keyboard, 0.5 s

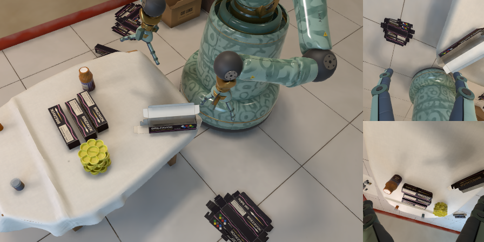R -101 615 684, -30 94 -18, 83 17 -53, 83, tips 0 -71 81, 0 73 80. L 141 610 466, 3 100 1, -84 2 54, 83, tips 0 50 96, 0 -49 97. Camera 790, 5 82 57, 100 -6 0

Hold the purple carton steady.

R> a32 f3 s88 k9 q25 j24 L> a44 f40 w25 i1 q22 l2
